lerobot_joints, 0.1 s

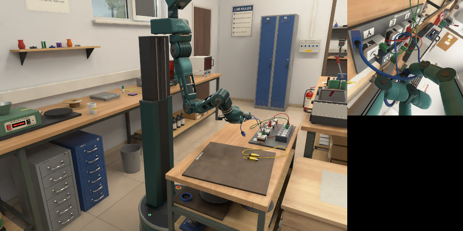R joints 23 12 108 31 -114 -72, 488 30 154, 43 83 -37, 15 34 93, 23, tips 0 28 112, 14 8 151, -14 8 151. Torso joints 734. Base. Camera 861 -1283 593, -52 80 -30, 84 54 -2
{"j1.pos": 23.1, "j2.pos": 12.1, "j3.pos": 108.4, "j4.pos": 31.1, "j5.pos": -113.9, "j6.pos": -72.1, "grip.pos": 16, "thumb_x.pos": 0.0, "thumb_y.pos": 27.7, "thumb_z.pos": 111.9, "index_x.pos": 13.8, "index_y.pos": 8.0, "index_z.pos": 151.3, "middle_x.pos": -13.8, "middle_y.pos": 8.0, "middle_z.pos": 151.0, "t1.pos": 734.2, "forward.pos": 0.0, "left.pos": 0.0, "turn_left.pos": 0.0}

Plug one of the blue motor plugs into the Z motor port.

{"j1.pos": 18.8, "j2.pos": 8.4, "j3.pos": 113.8, "j4.pos": 39.3, "j5.pos": -112.1, "j6.pos": -45.1, "grip.pos": 6, "thumb_x.pos": 0.0, "thumb_y.pos": 27.9, "thumb_z.pos": 111.1, "index_x.pos": -2.9, "index_y.pos": -1.9, "index_z.pos": 140.7, "middle_x.pos": 2.5, "middle_y.pos": -1.6, "middle_z.pos": 140.8, "t1.pos": 734.2, "forward.pos": 0.0, "left.pos": 0.0, "turn_left.pos": 0.0}
